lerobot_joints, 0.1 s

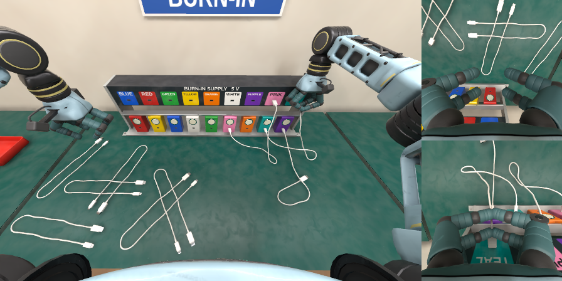R joints 105 37 -104 50 104 -104 -78, 564 -343 179, -17 -1 -99, 0 100 -1, 0, tips 19 -3 108, 19 5 110, -19 5 110, -19 -5 110. L joints 131 75 -114 112 105 -101 -54, 404 344 212, 0 0 -100, 0 100 0, 33, tips 19 25 110, 19 -25 110, -19 -25 110, -19 25 110. Torso joints 625. Base. Head 0 50. Camera 126 1 521, 64 0 -77, 0 -100 0
{"right_j1.pos": 105.2, "right_j2.pos": 36.5, "right_j3.pos": -104.5, "right_j4.pos": 49.6, "right_j5.pos": 104.1, "right_j6.pos": -103.6, "right_j7.pos": -77.9, "right_grip.pos": 0, "right_thumb_x.pos": 18.6, "right_thumb_y.pos": -3.5, "right_thumb_z.pos": 107.8, "right_index_x.pos": 18.6, "right_index_y.pos": 5.2, "right_index_z.pos": 109.6, "right_middle_x.pos": -18.6, "right_middle_y.pos": 5.4, "right_middle_z.pos": 110.0, "right_ring_x.pos": -18.6, "right_ring_y.pos": -5.1, "right_ring_z.pos": 109.8, "left_j1.pos": 131.4, "left_j2.pos": 75.4, "left_j3.pos": -114.3, "left_j4.pos": 111.8, "left_j5.pos": 105.2, "left_j6.pos": -101.2, "left_j7.pos": -54.5, "left_grip.pos": 30, "left_thumb_x.pos": 18.6, "left_thumb_y.pos": 24.9, "left_thumb_z.pos": 109.6, "left_index_x.pos": 18.6, "left_index_y.pos": -24.6, "left_index_z.pos": 109.6, "left_middle_x.pos": -18.6, "left_middle_y.pos": -24.5, "left_middle_z.pos": 109.6, "left_ring_x.pos": -18.6, "left_ring_y.pos": 24.6, "left_ring_z.pos": 109.6, "t1.pos": 625.3, "forward.pos": 0.0, "left.pos": 0.0, "turn_left.pos": 0.0, "pan.pos": 0.0, "tilt.pos": 50.1}

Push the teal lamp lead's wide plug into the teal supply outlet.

{"right_j1.pos": 105.1, "right_j2.pos": 36.1, "right_j3.pos": -104.4, "right_j4.pos": 48.8, "right_j5.pos": 104.1, "right_j6.pos": -103.6, "right_j7.pos": -78.2, "right_grip.pos": 0, "right_thumb_x.pos": 18.6, "right_thumb_y.pos": -15.5, "right_thumb_z.pos": 107.8, "right_index_x.pos": 18.6, "right_index_y.pos": 12.2, "right_index_z.pos": 106.6, "right_middle_x.pos": -18.6, "right_middle_y.pos": 12.4, "right_middle_z.pos": 107.0, "right_ring_x.pos": -18.6, "right_ring_y.pos": -13.1, "right_ring_z.pos": 106.8, "left_j1.pos": 129.2, "left_j2.pos": 74.5, "left_j3.pos": -114.5, "left_j4.pos": 117.1, "left_j5.pos": 105.4, "left_j6.pos": -98.0, "left_j7.pos": -53.7, "left_grip.pos": 30, "left_thumb_x.pos": 18.6, "left_thumb_y.pos": 24.7, "left_thumb_z.pos": 110.0, "left_index_x.pos": 18.6, "left_index_y.pos": -24.8, "left_index_z.pos": 109.8, "left_middle_x.pos": -18.6, "left_middle_y.pos": -24.8, "left_middle_z.pos": 109.8, "left_ring_x.pos": -18.6, "left_ring_y.pos": 24.9, "left_ring_z.pos": 109.7, "t1.pos": 625.3, "forward.pos": 0.0, "left.pos": 0.2, "turn_left.pos": 0.0, "pan.pos": 0.0, "tilt.pos": 50.0}
